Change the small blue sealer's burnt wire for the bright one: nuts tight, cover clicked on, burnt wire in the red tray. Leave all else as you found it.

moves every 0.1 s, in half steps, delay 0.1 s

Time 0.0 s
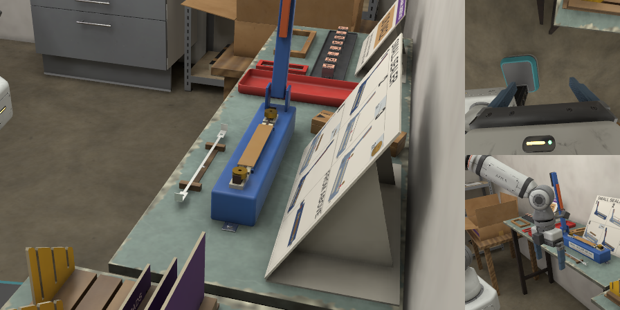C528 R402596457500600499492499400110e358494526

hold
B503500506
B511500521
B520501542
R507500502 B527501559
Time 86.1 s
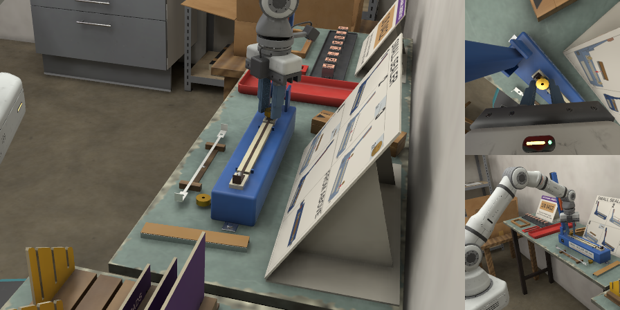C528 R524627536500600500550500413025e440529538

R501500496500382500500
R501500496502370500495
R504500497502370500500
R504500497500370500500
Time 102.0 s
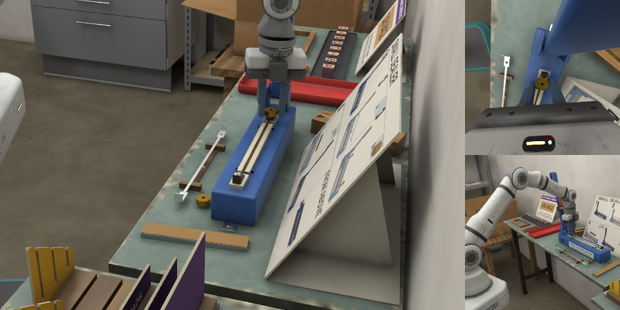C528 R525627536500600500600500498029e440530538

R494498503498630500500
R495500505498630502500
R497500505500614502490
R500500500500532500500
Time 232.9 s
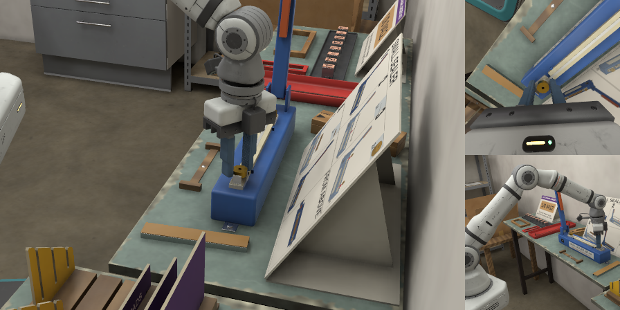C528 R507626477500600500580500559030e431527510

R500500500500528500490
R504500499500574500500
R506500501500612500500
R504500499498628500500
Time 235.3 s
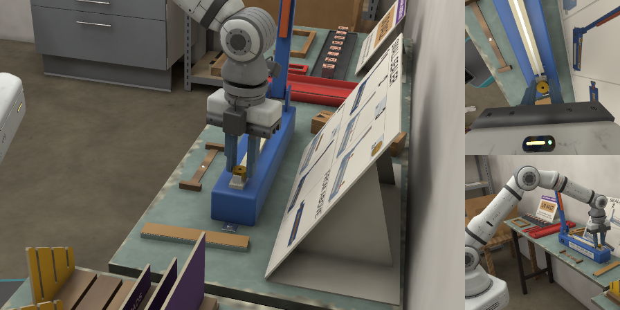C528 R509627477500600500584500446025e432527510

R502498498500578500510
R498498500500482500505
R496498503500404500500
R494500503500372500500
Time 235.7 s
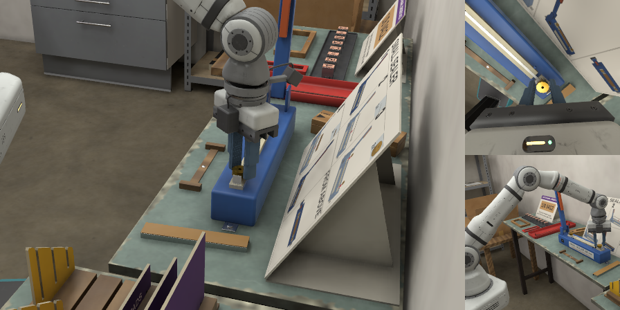C528 R509626477500600500574500433030e432528510

R494500503502370500500
R494500503502370500500
R496500501502370498500
R494500499500368498500
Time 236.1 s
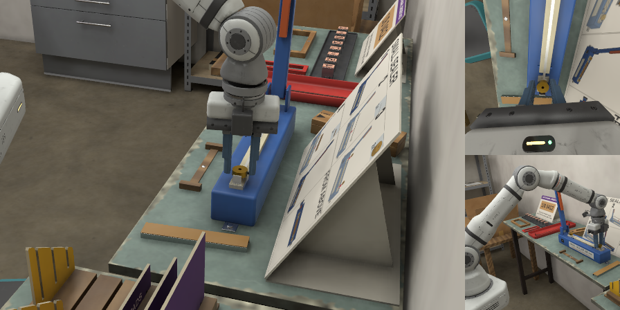C528 R508626478500600500600500505030e432527510

R495500497500422498490
R500498500500518500500
R504500501500596500500
R504500499500628502500
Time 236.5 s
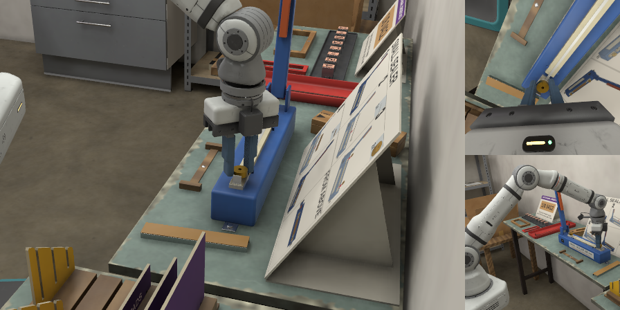C528 R508627477500600500595500532025e431527510

R504500499498630502500
R504500497498630502500
R504500497498630502500
R503500495500632500500
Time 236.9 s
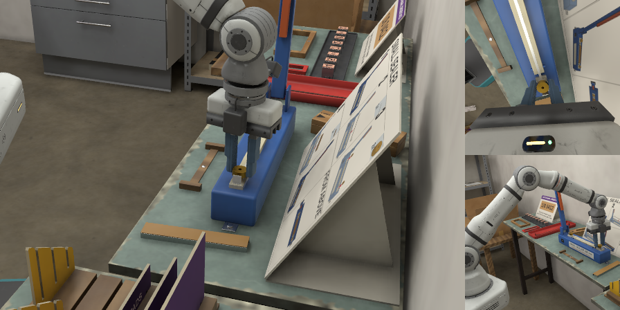C528 R509627477500600500584500446024e432527510

R502500498500578500510
R498500500500482500506
R496500503500404500500
R494500503500374500500
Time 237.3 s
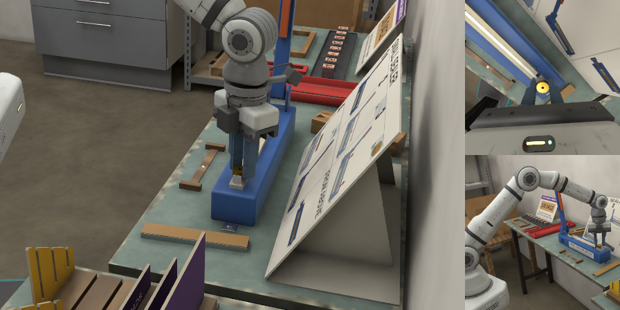C528 R509627477500600500567500426024e432528510

R494500503500370500500
R494500501502370500500
R494498501502370500500
R493498497502370498500
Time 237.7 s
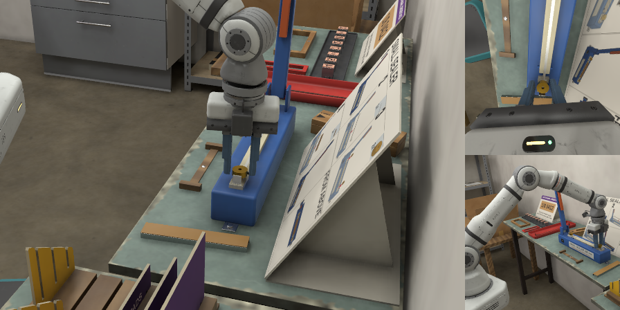C528 R508627478500600500600500505030e432527510

R496498499500396498500
R498500498500442498500
R500500500500482500500
hold
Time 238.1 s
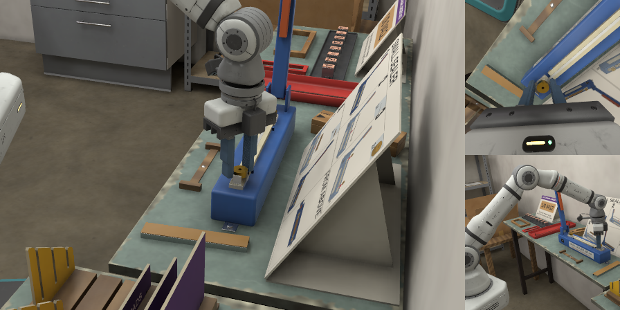C528 R507627477500600500580500560030e431526510

hold
R502500502500550500489
R505500503500600500500
R507500503498628500500
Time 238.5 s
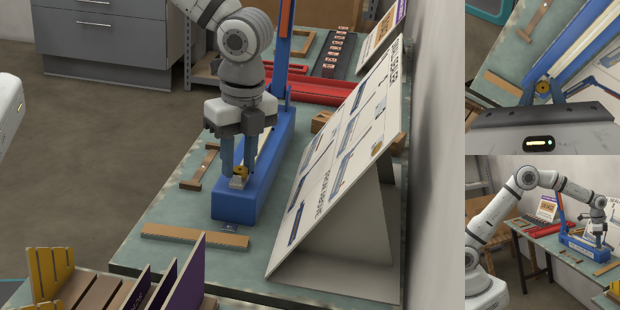C528 R508627477500600500591500542030e431527510

R506498501498630502500
R504498499500630502500
R504498497500630500500
R504498497500630500500
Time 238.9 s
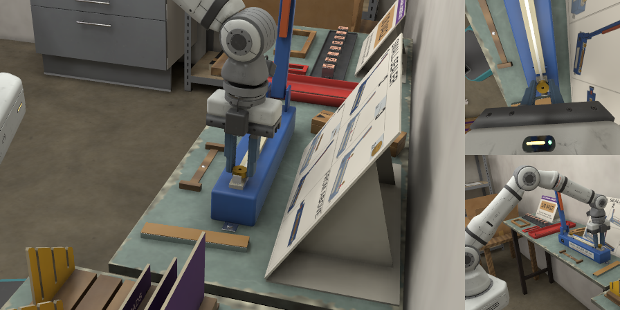C528 R509627477500600500590500456025e432527510

R501498496500614500510
R500498500500532500505
R496498503500440500500
R497500505500382500500
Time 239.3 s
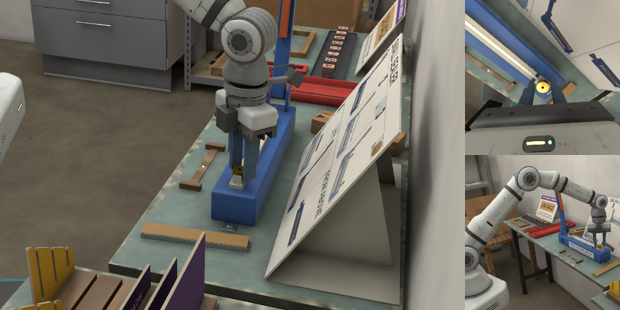C528 R509626477500600500559500419030e432528510

R494502503500370500500
R494500501500370500500
R494498501500370500500
R496498499502370500500
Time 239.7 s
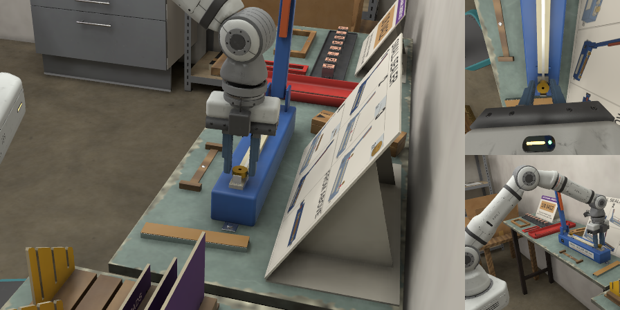C528 R508627478500600500600500494030e432527510

R496500499502386500490
R498500498500468500500
R502500500500560500500
R504500501500618500500
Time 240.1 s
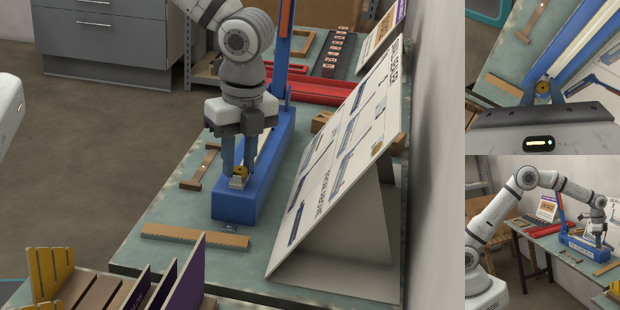C528 R508627477500600500591500541025e432527510

R506500499500630500500
R506500499498630500500
R504500497498630500500
R504500497498632502500
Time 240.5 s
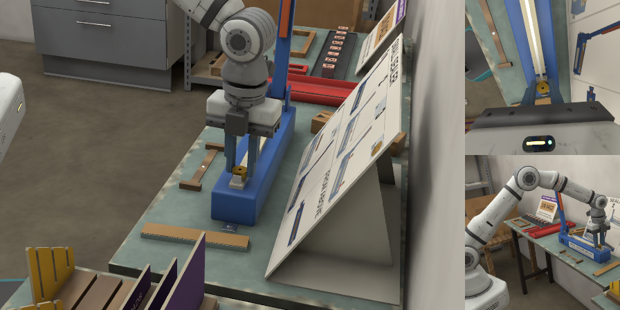C528 R509627477500600500590500456025e432527510

R501500496500616502510
R500500500500532500505
R496500503500438500500
R494498503500382500500
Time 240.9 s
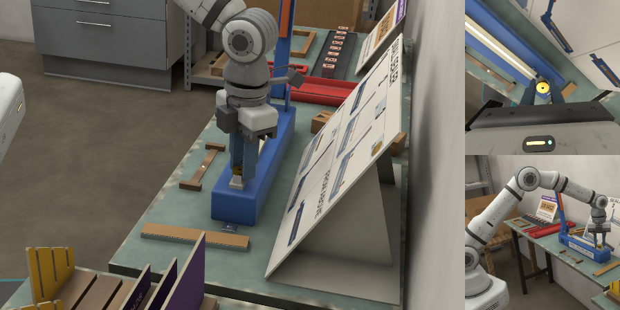C528 R509627477500600500559500419030e432528510

R494498503502370500500
R496500501502370500500
R494500501502370500500
R494500499500370498500
